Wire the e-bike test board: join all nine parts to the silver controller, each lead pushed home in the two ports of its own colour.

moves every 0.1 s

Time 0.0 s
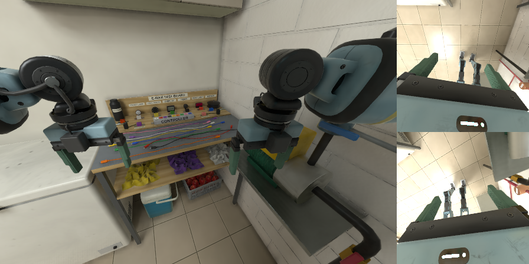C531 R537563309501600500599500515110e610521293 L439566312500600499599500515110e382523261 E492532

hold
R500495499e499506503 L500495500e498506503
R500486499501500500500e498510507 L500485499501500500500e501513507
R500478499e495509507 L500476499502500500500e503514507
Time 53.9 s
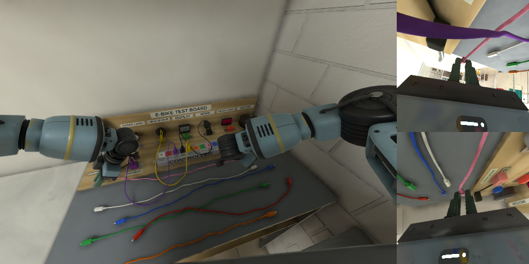C540 R557615348555573540446494584012e590536308 L404615314438573469549505413012e391534286 E496540

R498467509496507516500 L527466515512494488500e495477490
R498471512496507516500 L533470518512494488500e500483495
R498473514496507517500 L537473520512494488500e504487499
R498476514496507517500 L541477522512495488500e508490503
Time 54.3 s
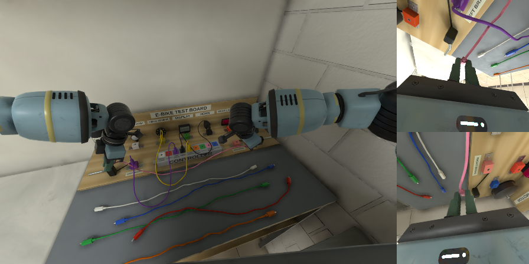C540 R556602352539587530458488590012e599530303 L418602322455587479559511420012e390526284 E496540

R498477515497506517500 L543477524512495488500e511490504
R499482515497506516500 L545481524512494488500e513493506
R499484515496506516500 L547484524512494488500e514495507
R499489514495506517500 L548489523512494488500e516498509
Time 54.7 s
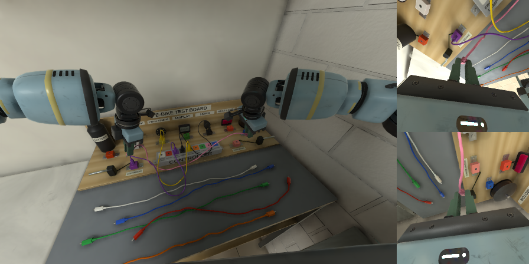C540 R555594358521595523469484594012e604530300 L435594332470595492566514427012e396523287 E496540

R499490515496507517500 L550490524513494487500e517498509
R500493514497507516500 L551493523512495487500e518500510
R500497513497506516500 L551496523512495488500e520502511
R500500512497506516500 L551499523512494488500e521504511
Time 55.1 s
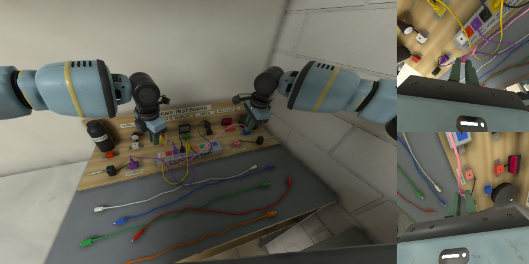C540 R555590365496599515484485598012e607533299 L460590343490599510576514437012e405522291 E496540

R501500512497506516500 L552500523512494488500e524504511
R501504511496506515500 L552504522511495489500e525507511
R500506511496506515500 L551505521511495489500e526508511
R500508512497506515500 L550507521511495489500e527510510
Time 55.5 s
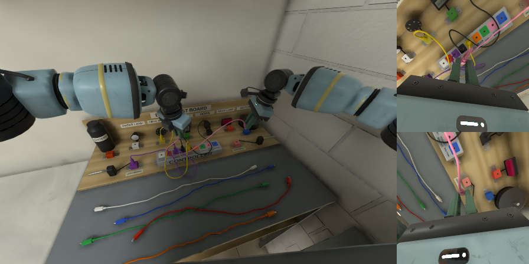C540 R555591369477597511495488599012e609539299 L480591352503597525582512445012e416525296 E496540

R501510511497506515500 L550509521512495489500e528512510
R500513511497506516500 L550512521512495488500e529514509
R499520509496506516500 L546519520511495488500e529518509
R498524508497505514500 L536523518511495490500
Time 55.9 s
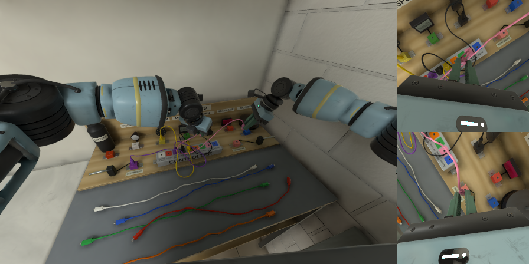C540 R555598375453588509508494600012e610547299 L504597363518588544589505454012e429531300 E496540

R497532506497505512500 L525529514509496492500
R495532504498504509500 L513529509507497493500
R496529502499502506500e497516500 L504527505505498495500
R497524500499501504500 L500522503503499497500
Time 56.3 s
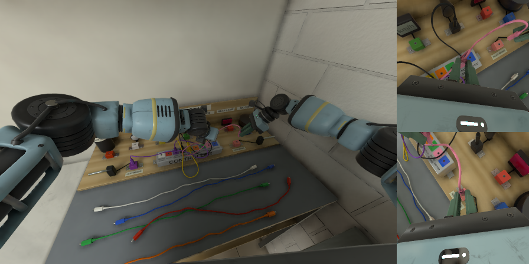C540 R553611376441581509514499599012e609556299 L511609367524580555591501459012e433540302 E496540

R498518500499501503500 L500517502502499498500
R499510500 L500509501
L500503500
hold
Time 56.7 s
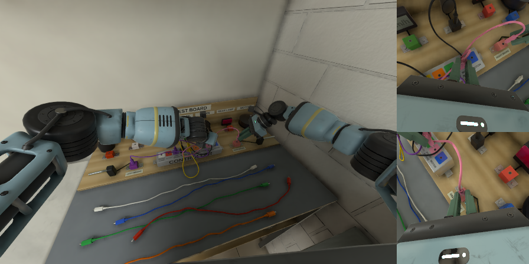C540 R553616376439579509515500599012e608559299 L511613368525579556591500460012e433544302 E496540

hold
R499501500 L501503500
R499502499 L501506500
R499504499 L501506500e503500500
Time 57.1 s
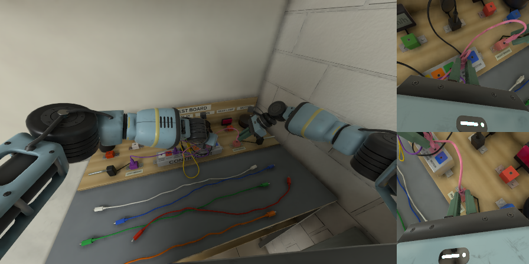C540 R553617376439579509515500599012e608559299 L511615368525579556592500460012e434544302 E496540

R500505499 L500505500
R500506500 L500505500
R501507500 L499508499
R501509500500501499500 L499511499
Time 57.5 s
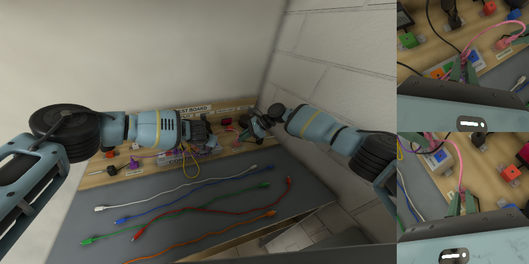C540 R553619377439579509515500599012e608561300 L512617368525578557591500460012e435545303 E496540

R501513500 L499514500498500501500
R501514500 L500515500
R501514500 L500516500
R501513500
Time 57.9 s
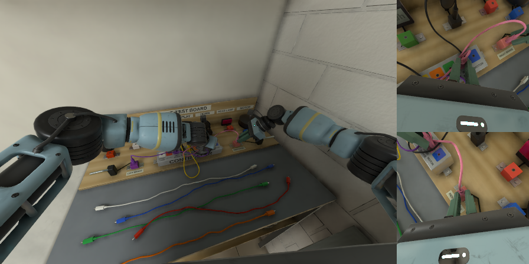C540 R553620377439578510516499599012e608562300 L512618369525578557591501460012e435547304 E496540

hold
hold
R500508500 L500508500497500500500
R500503500499499498500 L500503501498500500500
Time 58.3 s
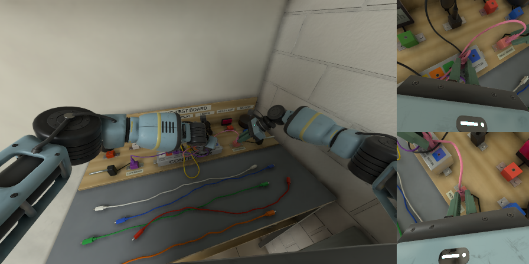C540 R553620377439578510516500599012e608562300 L512618368525578557591501460012e435546303 E496540

R500500500 L500501501
R499499500 L500499501
hold
R500498500500500500500
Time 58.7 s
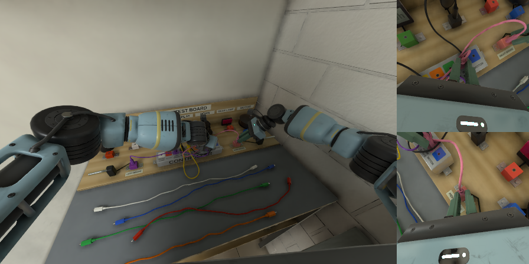C540 R553619376440579509515500599012e608561299 L511618367524579556591501460012e434546302 E496540

hold
hold
R500499500500500500510 L500500501501500499510
R500500500500500501509 L500501501501500499509
R500501500
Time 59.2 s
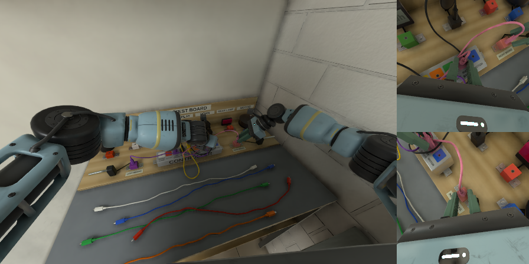C540 R553619376439579510515500599021e608561299 L512617368525579557591500460021e434546303 E496540

R500503499 L500502499
R500491499500500498500 L501491499499501501500
R501478499500499496500e504483500 L501480498498502503500e502483499
R501466498501498495500e504476501 L501468496497502504500e503475498
